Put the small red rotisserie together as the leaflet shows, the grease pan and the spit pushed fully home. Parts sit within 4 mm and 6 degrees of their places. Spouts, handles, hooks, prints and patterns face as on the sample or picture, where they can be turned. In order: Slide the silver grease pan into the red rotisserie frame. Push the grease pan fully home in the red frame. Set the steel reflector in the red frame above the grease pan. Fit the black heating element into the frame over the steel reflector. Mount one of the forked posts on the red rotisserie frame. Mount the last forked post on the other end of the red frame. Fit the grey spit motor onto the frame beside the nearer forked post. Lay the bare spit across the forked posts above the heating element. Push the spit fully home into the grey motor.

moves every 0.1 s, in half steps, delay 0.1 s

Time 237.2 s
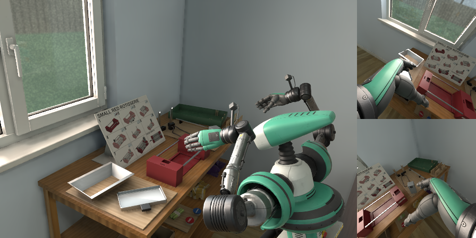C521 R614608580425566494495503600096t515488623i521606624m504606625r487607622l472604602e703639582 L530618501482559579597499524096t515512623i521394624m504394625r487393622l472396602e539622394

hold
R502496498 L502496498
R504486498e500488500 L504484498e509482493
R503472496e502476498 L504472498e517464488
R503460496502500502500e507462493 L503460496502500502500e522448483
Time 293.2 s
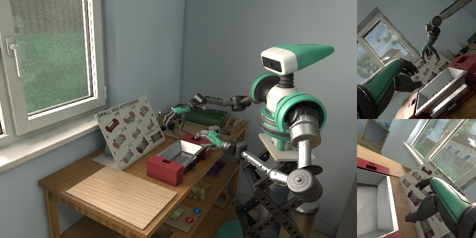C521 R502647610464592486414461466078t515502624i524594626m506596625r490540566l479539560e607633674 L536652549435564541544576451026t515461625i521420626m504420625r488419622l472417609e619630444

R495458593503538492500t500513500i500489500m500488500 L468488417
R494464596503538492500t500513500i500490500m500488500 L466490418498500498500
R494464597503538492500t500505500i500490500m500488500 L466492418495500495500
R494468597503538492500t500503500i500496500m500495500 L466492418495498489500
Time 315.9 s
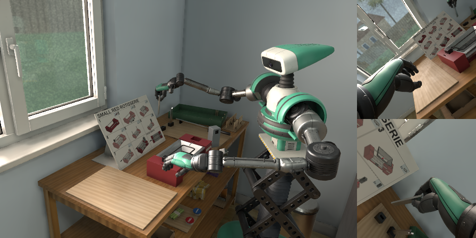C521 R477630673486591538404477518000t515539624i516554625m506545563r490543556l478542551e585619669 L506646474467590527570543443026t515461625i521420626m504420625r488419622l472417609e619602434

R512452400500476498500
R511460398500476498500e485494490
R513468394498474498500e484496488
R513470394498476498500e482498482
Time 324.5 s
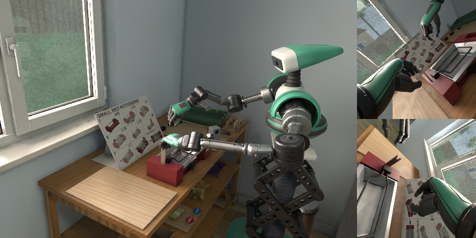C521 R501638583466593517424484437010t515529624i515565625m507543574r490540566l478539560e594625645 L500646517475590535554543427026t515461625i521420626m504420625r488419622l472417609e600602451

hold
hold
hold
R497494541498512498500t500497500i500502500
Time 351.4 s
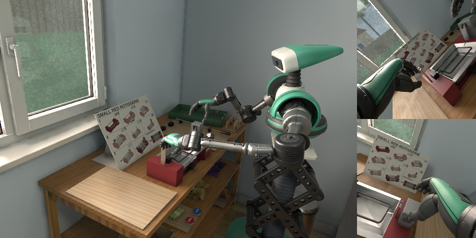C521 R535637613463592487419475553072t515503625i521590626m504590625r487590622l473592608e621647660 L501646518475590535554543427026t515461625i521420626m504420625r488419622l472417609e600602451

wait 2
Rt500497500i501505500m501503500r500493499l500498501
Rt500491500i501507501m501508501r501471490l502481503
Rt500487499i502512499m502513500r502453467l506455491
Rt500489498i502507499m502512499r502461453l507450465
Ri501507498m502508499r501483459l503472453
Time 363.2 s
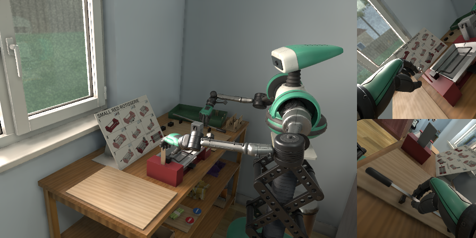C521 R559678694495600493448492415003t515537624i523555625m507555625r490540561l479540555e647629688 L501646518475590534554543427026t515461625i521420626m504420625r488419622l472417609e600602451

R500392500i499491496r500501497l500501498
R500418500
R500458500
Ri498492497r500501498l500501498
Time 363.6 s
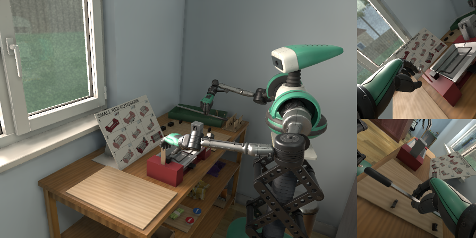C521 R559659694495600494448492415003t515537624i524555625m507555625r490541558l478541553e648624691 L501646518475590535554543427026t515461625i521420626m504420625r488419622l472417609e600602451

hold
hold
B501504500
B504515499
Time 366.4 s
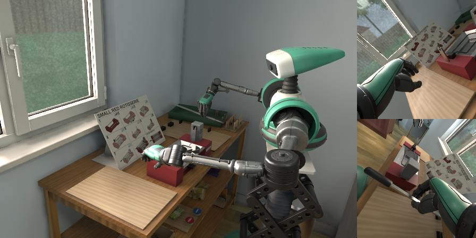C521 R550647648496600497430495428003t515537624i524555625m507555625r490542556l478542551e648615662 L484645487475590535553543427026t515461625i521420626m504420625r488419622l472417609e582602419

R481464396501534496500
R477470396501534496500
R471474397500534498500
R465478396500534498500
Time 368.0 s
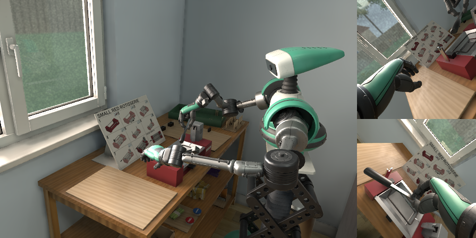C521 R515634561497600502403497523003t515537624i523555625m507555625r490542556l478542551e578624618 L483646487475590535553543427026t515461625i521420626m504420625r488419622l472417609e582602419

R430512420503532506500e447426418
R427516430503532506500e459430412
R432522454503528506500e472444423
R440522475502522504500e485458441
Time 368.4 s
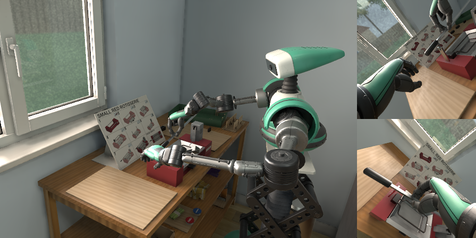C521 R500637545495600506411493545003t515537624i523555625m507555625r490542556l478542551e569610600 L483646487475590535553543427026t515461625i521420626m504420625r488419622l472417609e582602419

R463514495500512502500e492474471
Re497490494
hold
R502500502498500500500
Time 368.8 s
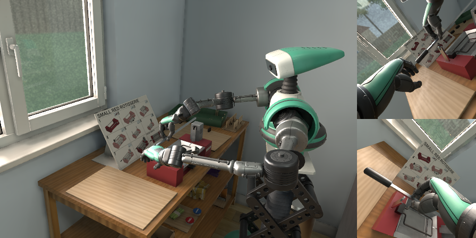C521 R494639543494600508415491552003t515537624i523555625m507555625r490542556l478542551e568606595 L483646487475590535553543427026t515461625i521420626m504420625r488419622l472417609e582602419

Rt501516494m498491495r500501500
R500502500
R503514506496500502500e502502518
R507530509493500505500e502502530
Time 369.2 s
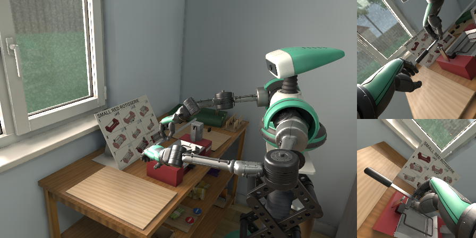C521 R494640543494600507415491552003t515537624i523555625m505554625r490543556l478542551e568606596 L483646487475590535553543427026t515461625i521420626m504420625r488419622l472417609e582602419

R509534511493498505500
R509532507494498503500t502517494m500493496
R504528503496500502500
R502524502
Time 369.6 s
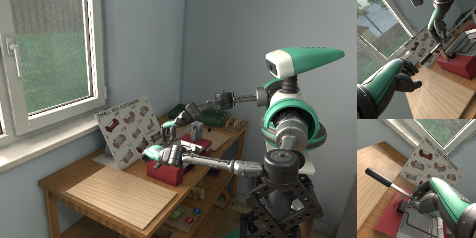C521 R495647544490600502415491552003t515537624i523555625m505555624r490543556l478542551e569610602 L483646487475590535553543427026t515461625i521420626m504420625r488419622l472417609e582602419

R500522500
R500518500
R502510500
R502504502
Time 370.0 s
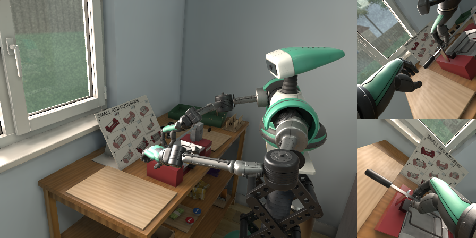C521 R495651544490599502415491552003t515537624i523555625m505554624r490543556l478542551e569611602 L483646487475590535553543427026t515461625i521420626m504420625r488419622l472417609e582602419

hold
hold
R500492500
R500480502498500500500
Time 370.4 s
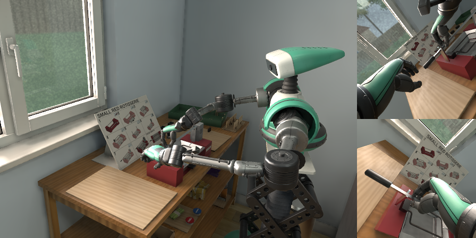C521 R495651544490599502415490552003t515537624i523555625m505555624r490543556l478542551e569611602 L483646487475590535553543427026t515461625i521420626m504420625r488419622l472417609e582602419

R500470502494496503500
R500470502491492505500
R502480500
hold
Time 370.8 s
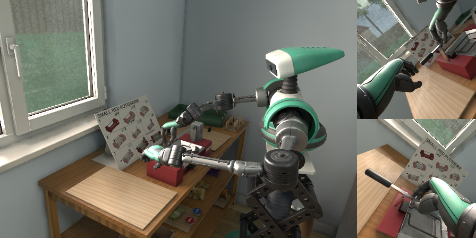C521 R495646545488599497414491549003t515537624i523555625m505555624r490543556l478542551e569610605 L483646487475590535553543427026t515461625i521420626m504420625r488419622l472417609e582602419

R500496500
hold
hold
hold
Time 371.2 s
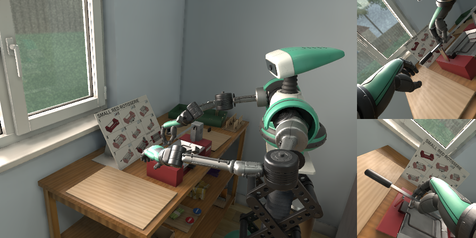C521 R495646545488599497413491549003t515537624i523555625m505555624r490543556l478542551e570610605 L483646487475590535553543427026t515461625i521420626m504420625r488419622l472417609e582602419

R502496500
Rt501517494i498491496m501493497
hold
hold
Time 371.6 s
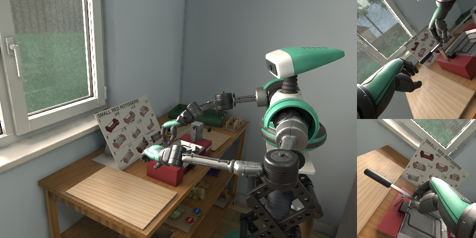C521 R495646545488599497414491549003t514537624i523555625m506555624r490543556l478542551e570610605 L483646487475590535553543427026t515461625i521420626m504420625r488419622l472417609e582602419

R500506500502498500500
R500514500504498500500e500498498
R500518500e500500498
R502518500e500504500
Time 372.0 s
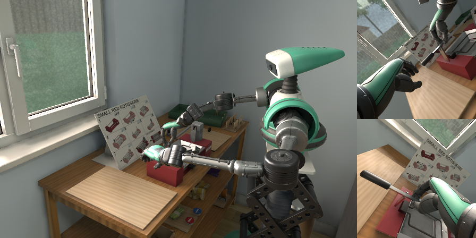C521 R495648545488599498413490548003t514537624i523554625m507555625r490543556l478542551e570610605 L483646487475590535553543427026t515461625i521420626m504420625r488419622l472417609e582602419

R502518500
R502516500
R500510500
hold
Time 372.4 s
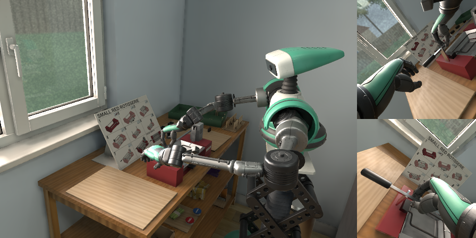C521 R495652545488599498413490549003t514537624i523554625m507555625r490543556l478542551e570612605 L483646487475590535553543427026t515461625i521420626m504420625r488419622l472417609e582602419

hold
hold
R502486500
R502476500
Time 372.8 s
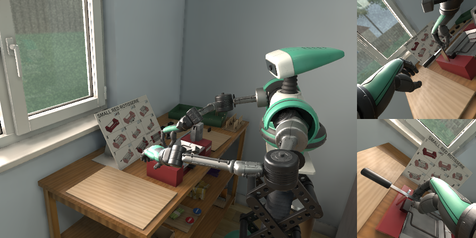C521 R495651544488599498413490549003t514537624i523554625m507555625r490543556l478542551e570612605 L483646487475590535553543427026t515461625i521420626m504420625r488419622l472417609e582602419

R500472500502502498500
R500474500506506497500
R500474498509510495500
R500478498509510495500e490470471
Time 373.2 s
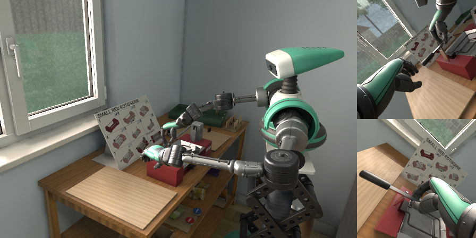C521 R495646545490599502415490552003t514537624i523554625m507555625r490543556l478542551e569609602 L483646487475590535553543427026t515461625i521420626m504420625r488419622l472417609e582602419

R500488498507508495500e493472479
R500494500t503517494i499493497m498491496e499488492
hold
hold
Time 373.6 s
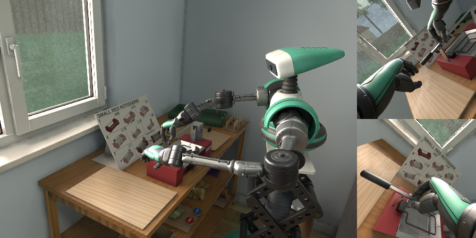C521 R495645544493600506416491554003t514537624i523554625m506555625r490543556l478542551e568605599 L483646487475590535553543427026t515461625i521420626m504420625r488419622l472417609e582602419

R500506502495500505500
R500516502491500507500
R500522504493498505500
R502520502
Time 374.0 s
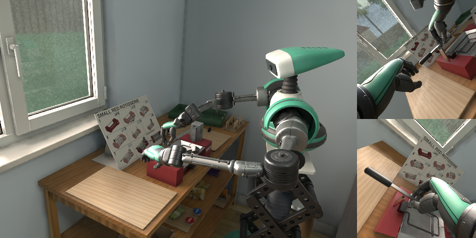C521 R495648545490599502417490554003t515537624i524555625m505554625r490543556l478542551e569608602 L483646487475590535553543427026t515461625i521420626m504420625r488419622l472417609e582602419

R500518502498500500500
R502518500
R500512500
hold
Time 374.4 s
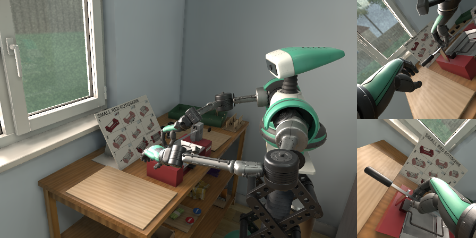C521 R495652545490599501417491554003t515537624i524555625m505554625r490543556l478542551e569610602 L483646487475590535553543427026t515461625i521420626m504420625r488419622l472417609e582602419

hold
hold
R502486500
R502476500
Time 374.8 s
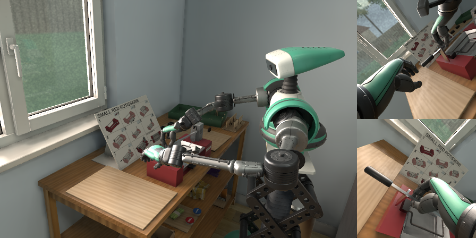C521 R495652545490599501417491554003t515537624i524555625m505554625r490543556l478542551e569610602 L483646487475590535553543427026t515461625i521420626m504420625r488419622l472417609e582602419

R500470502
R500470502
R500470500
R502472500
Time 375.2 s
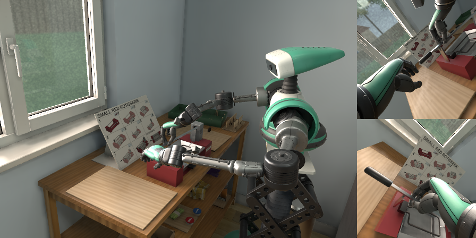C521 R495645545490599501417491554003t515537624i524555625m505554625r490543556l478542551e568608602 L483646487475590535553543427026t515461625i521420626m504420625r488419622l472417609e582602419

R500474500498496502500
R500480500498492502500
R500484500498490502500e500490516
R500488500496490500500e500492516
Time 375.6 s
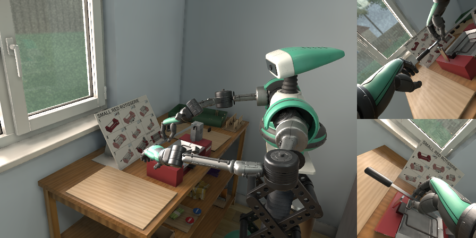C521 R495641545488599500415490551003t515537624i524555625m505554625r490543556l478542551e568606603 L483646487475590535553543427026t515461625i521420626m504420625r488419622l472417609e582602419

R500492500498494500500e501496512
hold
hold
hold
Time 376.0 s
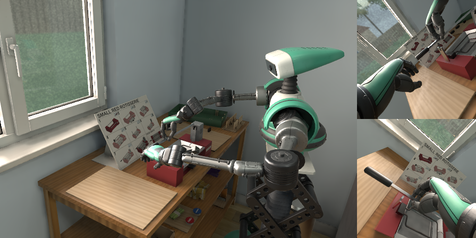C521 R495640545488599498413490548003t515537624i524555625m505554625r490543556l478542551e568605605 L483646487475590535553543427026t515461625i521420626m504420625r488419622l472417609e582602419

hold
R502502502498500500500
R504506501496500502500
R504506503
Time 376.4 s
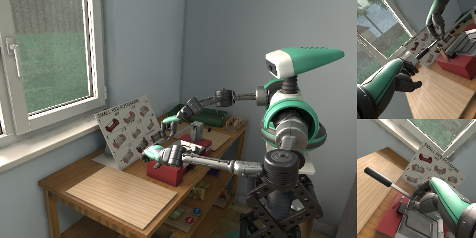C521 R495641545487599497413490548003t515537624i524555625m505554625r490543556l478542551e569606606 L483646487475590535553543427026t515461625i521420626m504420625r488419622l472417609e582602419

R504504503498500502500
R502502502
hold
hold
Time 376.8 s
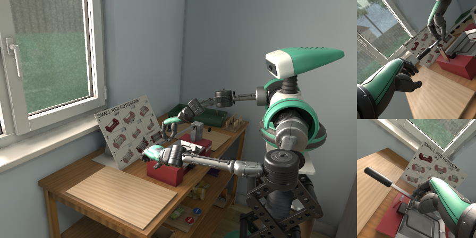C521 R495642545486599496413490548003t515537624i524555625m505554625r490543556l478542551e569607607 L483646487475590535553543427026t515461625i521420626m504420625r488419622l472417609e582602419

Rt501517494i498491497m500493496
hold
R502502500
R500508500498502500500
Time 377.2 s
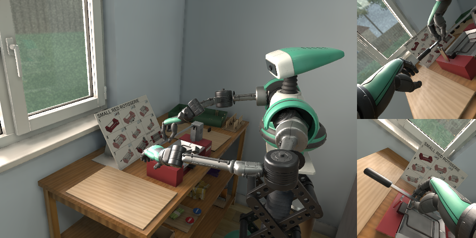C521 R495642545486599496413490548003t514536624i523554625m506555625r490543556l478542551e569607607 L483646487475590535553543427026t515461625i521420626m504420625r488419622l472417609e582602419

R500510502
R500510502500502498500
R502510500
R502512500
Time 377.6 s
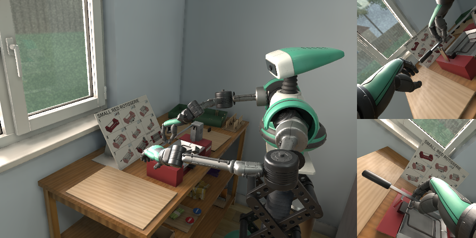C521 R495645545487599496414491550003t514536624i523554625m506555625r490543556l478542551e569608607 L483646487475590535553543427026t515461625i521420626m504420625r488419622l472417609e582602419

R500512500
R500512500
hold
R500502500
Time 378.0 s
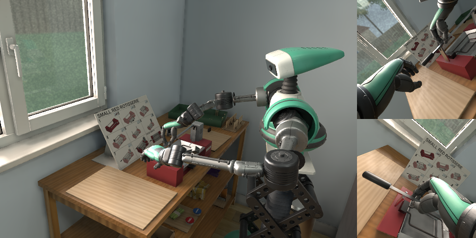C521 R495648545487599496414491550003t514536624i523554625m506555625r490543556l478542551e570609607 L483646487475590535553543427026t515461625i521420626m504420625r488419622l472417609e582602419

hold
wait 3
R502498502500502502500
R502498502498504502500
R502498502496506502500
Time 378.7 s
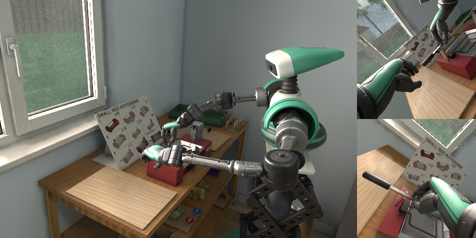C521 R495648545486599496414490550003t514536624i523554625m506555625r490543556l478542551e570610607 L483646487475590535553543427026t515461625i521420626m504420625r488419622l472417609e582602419

hold
R502498500498502500500
hold
hold
